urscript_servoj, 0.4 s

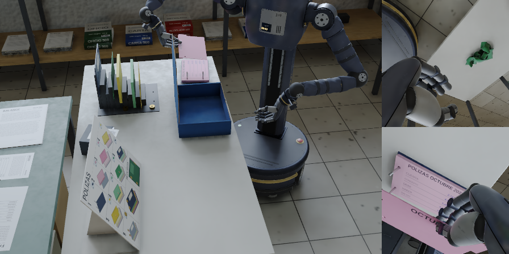R joints 40 116 -75 101 144 -81 45, 221 -453 941, -20 96 -18, 8 -17 -98, 0, tips 16 41 124, 24 52 125, 4 52 125, -13 51 121, -28 61 108. L joints 8 42 -47 118 49 -52 157, 389 42 737, 33 -92 -21, 7 -20 98, 24, tips 15 -28 124, 21 -66 125, 4 -66 125, -12 -67 122, -28 -69 109. Torso joints 643. Base. Camera 2092 494 2046, -71 -34 -62, -42 91 -2
servoj([0.6956, 2.0263, -1.3057, 1.7599, 2.5210, -1.4189, 0.7891]) # right
rq_move(255) # right
set_thumb([0.016, 0.041, 0.124]) # right
set_index([0.024, 0.052, 0.125]) # right
set_middle([0.004, 0.052, 0.125]) # right
set_ring([-0.013, 0.051, 0.121]) # right
set_little([-0.028, 0.061, 0.108]) # right
servoj([0.1437, 0.7312, -0.8134, 2.0649, 0.8479, -0.9106, 2.7414]) # left
rq_move(192) # left
set_thumb([0.015, -0.028, 0.124]) # left
set_index([0.021, -0.066, 0.125]) # left
set_middle([0.004, -0.066, 0.125]) # left
set_ring([-0.012, -0.067, 0.122]) # left
set_little([-0.028, -0.069, 0.109]) # left
set_torso([0.643])
set_base([0.000, 0.000, 0.0000])

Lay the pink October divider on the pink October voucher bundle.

servoj([0.6779, 1.9537, -1.4073, 1.7493, 2.5586, -1.3637, 0.7459]) # right
set_thumb([0.018, 0.069, 0.110]) # right
set_index([0.019, 0.036, 0.117]) # right
set_middle([0.004, 0.045, 0.121]) # right
set_ring([-0.012, 0.048, 0.120]) # right
servoj([0.1421, 0.7325, -0.8129, 2.0661, 0.8474, -0.9089, 2.7412]) # left
rq_move(191) # left
set_thumb([0.015, -0.027, 0.124]) # left
set_base([0.000, 0.000, 0.0004])
